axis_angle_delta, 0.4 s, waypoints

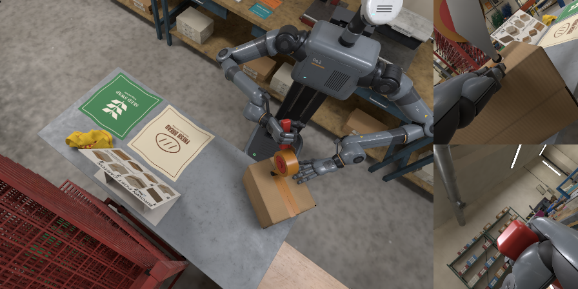R 463 -7 464, -28 96 8, 94 26 23, 12, tips 18 5 123, 24 34 75, 6 34 76, -12 29 74. L 450 133 168, 21 -20 -96, -69 67 -29, 29, tips 58 -103 73, 33 -143 96, 6 -154 100, -22 -145 97. Base. Camera 1022 -149 1299, -40 -13 -91, -45 89 7

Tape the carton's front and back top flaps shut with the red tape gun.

right position: -2.5 -2.7 -0.1; rotation: -0.44 0.53 0.72 1.9; gripper: 1.1; thumb: 0.0 0.1 0.0; index: 0.0 0.1 -0.3; middle: 0.0 0.0 -0.4; ring: 0.0 -0.1 -0.4
left position: 0.0 0.0 -0.2; rotation: 0.83 0.55 -0.11 0.4; gripper: 2.8; index: 0.0 0.0 0.1; middle: 0.0 0.2 0.3; ring: 0.0 0.2 0.1
base: 0.0 0.0 -0.1
